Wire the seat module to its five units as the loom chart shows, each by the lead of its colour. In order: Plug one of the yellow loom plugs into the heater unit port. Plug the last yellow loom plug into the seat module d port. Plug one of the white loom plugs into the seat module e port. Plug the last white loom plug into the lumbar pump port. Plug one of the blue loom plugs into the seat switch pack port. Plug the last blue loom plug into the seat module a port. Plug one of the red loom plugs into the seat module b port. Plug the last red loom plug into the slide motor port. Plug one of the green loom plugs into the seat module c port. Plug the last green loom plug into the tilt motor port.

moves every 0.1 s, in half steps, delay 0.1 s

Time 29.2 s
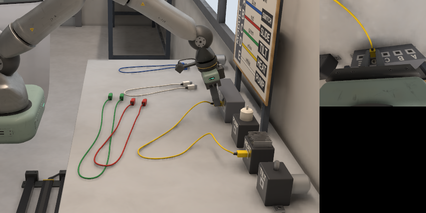C522 R551648620529595507492495600016e453553616

R498502500
hold
hold
R498500500500500500510
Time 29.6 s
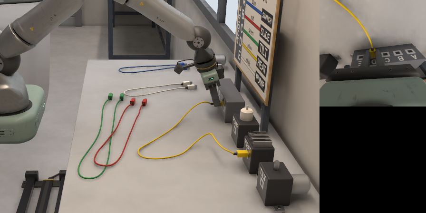C522 R551648620531595507492495600016e452552616

R498500500500500500509
hold
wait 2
R498500500
R498496500
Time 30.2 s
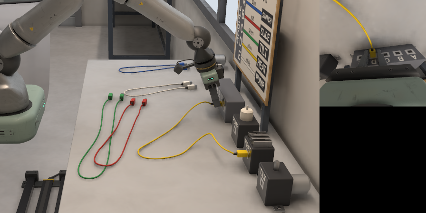C522 R551648620531595507493495600025e452552616

R488478505
R477460515498498500500
R471464554498490500500
R469482594498482500493
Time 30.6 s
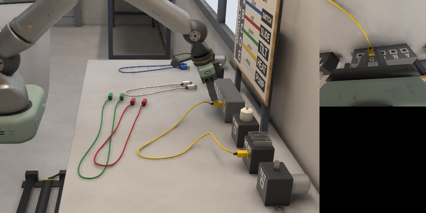C522 R547643622531595507491496599025e449548617

R470496614496480498500
R468500618496478498500
R468502620498478498500
R470500620498478498500
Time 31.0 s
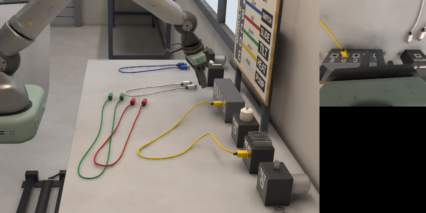C522 R541642647531595510475498597018e444544626

R470504616498480498500
R472510608498480498500
R478518579
R485522551500496500500
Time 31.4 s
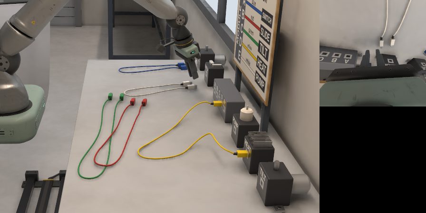C522 R535643669531594513462500593018e442544636

R491516526
R497508514
hold
R500502502
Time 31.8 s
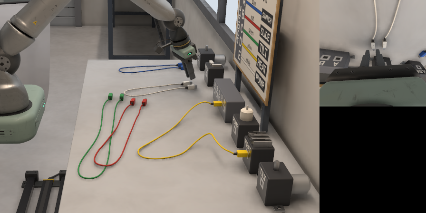C522 R533646677531594513461500592018e442546640

hold
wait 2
R495514510480500491500
R493528518463498484500
R493530518461498482500
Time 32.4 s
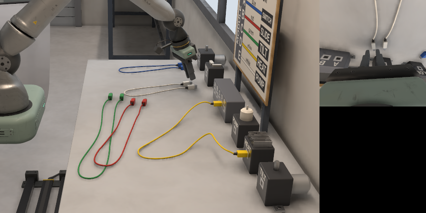C522 R533647677533594508461506592018e441546644

R500526502467500486500
R500522500482500491500
R500518500
R504508492
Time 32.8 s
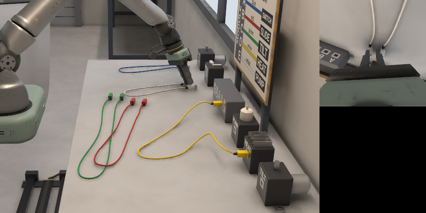C522 R532654680542590487461530587018e437551660

R505508486
R507510482
R507512482
R505514488
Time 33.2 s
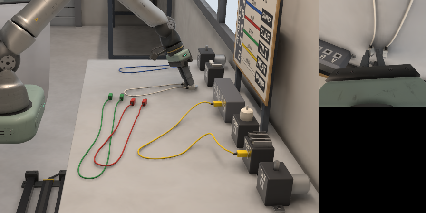C522 R533653678543589487462531587018e438551659

R503512490502500502500
R503506490518500509500
R502504492533500516500
R502506492537500518500
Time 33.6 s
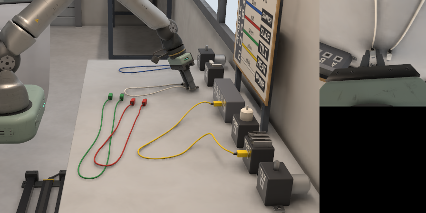C522 R534656675540591492461525589018e441551655

R500506496535500514491
R502502496522500509482
R500500498
hold
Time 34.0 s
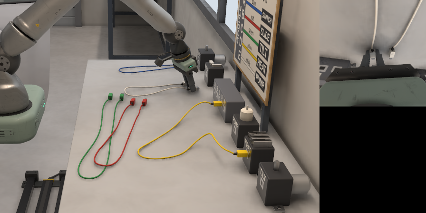C522 R534657673531594513460501592016e447550639

hold
hold
R492472496
R487446487500502500500
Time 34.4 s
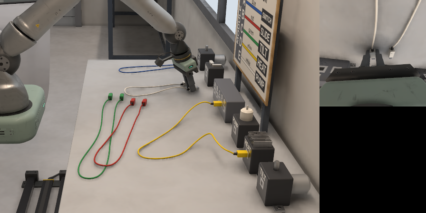C522 R534657674530594513460500592016e447550638

R489444448500508500500
R499462408500514502500
R504476384500516504500
R508486377498518504500
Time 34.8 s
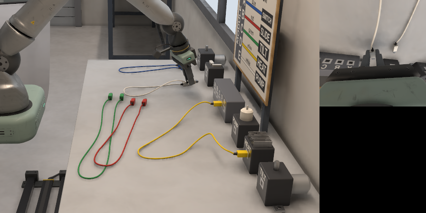C522 R532647663531594512465500594016e441543632

R510490377498518502500
R510492377500518502500
R508490375500518504500
R512492377500518504500
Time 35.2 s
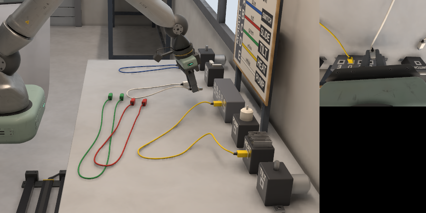C522 R534644639530595508476500597016e440540621

R522502391500516502500
R533514408500514502500
R539524446498510502500
R537526480
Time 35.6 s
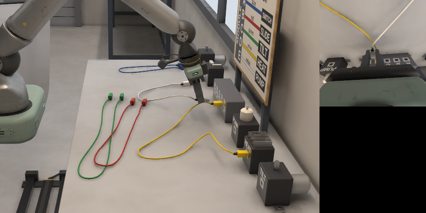C522 R538644612528596504490499600016e443543612

R526520497500500498500
R514510497
hold
R502502502
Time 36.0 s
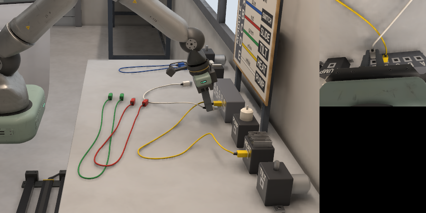C522 R544648609528596503492499600016e448548611

hold
hold
hold
R508498502
R514498503
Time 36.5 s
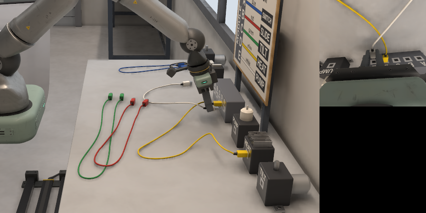C522 R544649609529596503492499600016e448548611

R516500501
R514502501
R514502501
R514500501
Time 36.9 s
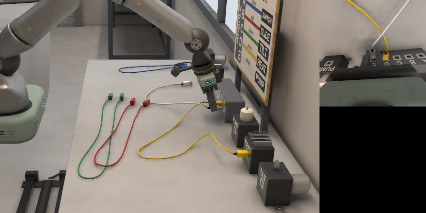C522 R548649609529596504492499600016e450550611

R516498501
R518500501
R522498503
R524500503
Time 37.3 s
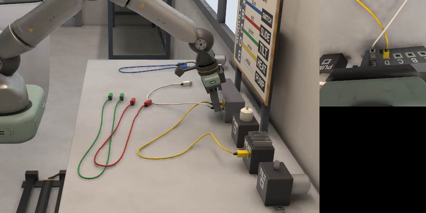C522 R550649610527596503492499600016e453553611

R524500503
hold
hold
hold
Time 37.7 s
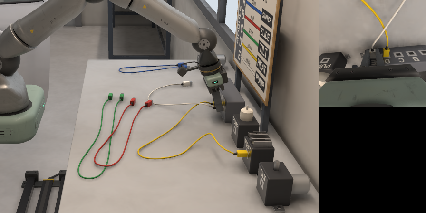C522 R552649610527596503492499600016e454555612

R506498502
R498498500
hold
hold
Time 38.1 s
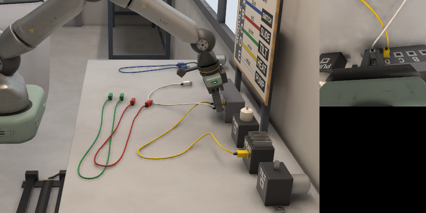C522 R552649610529596503492499600016e453554612

R498498500500500500510
R496498500500500500509
R496494500
R490478503
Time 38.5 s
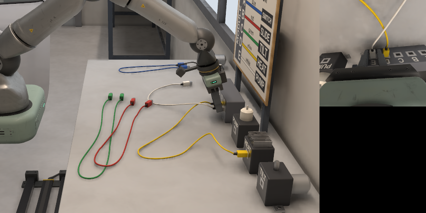C522 R551649610529596503492499600026e453553612

R481462513
R472466547500494498500
R470482584500488498500
R471492604500486496500
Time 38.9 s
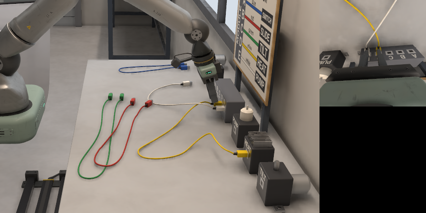C522 R547642617530595504489499599025e448548614

R470498610500486496493
R470500612500486496500
R472500612500486496500
R472500610502486496500
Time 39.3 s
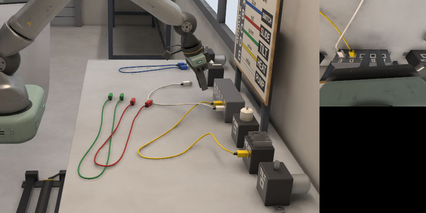C522 R541642641532594507478500598018e444543623

R472500610502486496500
R472500610500484496500
R470500612500486496500
R471506606502486498500
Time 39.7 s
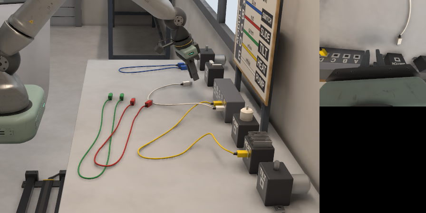C522 R535642666534593511467500594018e440542633

R475510595502488498500
R482518571502492498500
R486520547
R493516524500500500500
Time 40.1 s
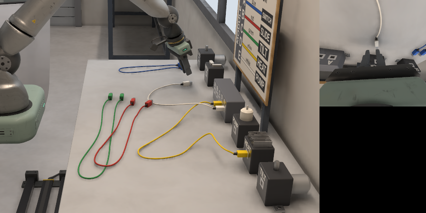C522 R530644684535593515460500592018e439543641

R497508512
R498502506
hold
R500500500
hold
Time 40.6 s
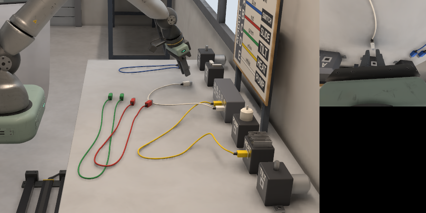C522 R529646687535593515461500592018e439545644

hold
R504516492518498509500
R505528486537498516500
R507530484541500518500
R502526498533500514500
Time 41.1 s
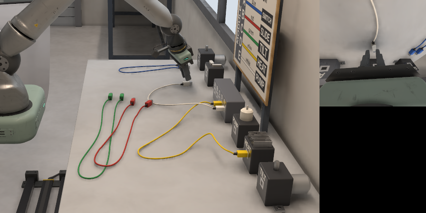C522 R530649685529592527461486591018e445546635

R502522500518500507500
R500518500
R494508506
R493508512
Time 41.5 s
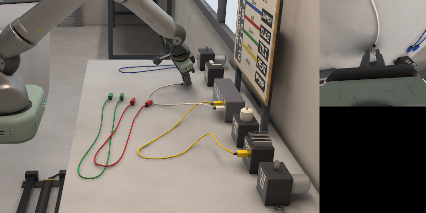C522 R530653685524588541462470587018e451551624

R491510516
R491512516500500502500
R493512510
R494510508496500498500
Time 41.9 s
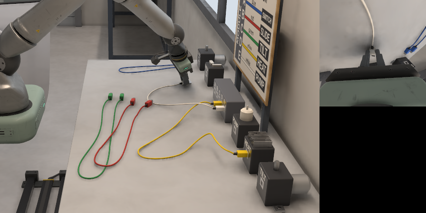C522 R528655688523588542462469587018e451551626

R494508508482498493500
R496506508467500486500
R496506508463500482500
R496506506467500484482
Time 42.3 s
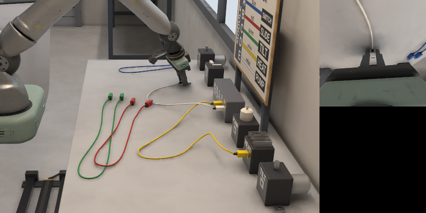C522 R527656690529592527460486591018e447549636

R500502502480500491500
R500500502
hold
hold
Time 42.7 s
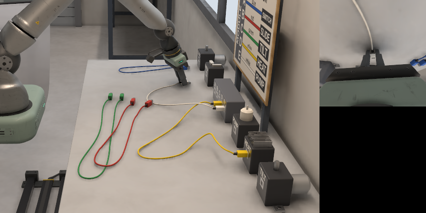C522 R527657690534593516460500591016e442549648

hold
hold
hold
R500500502
hold
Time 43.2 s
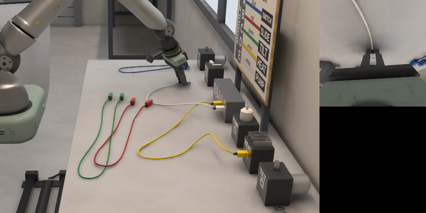C522 R527657690534593516460500591016e442549648

hold
hold
hold
R500470496
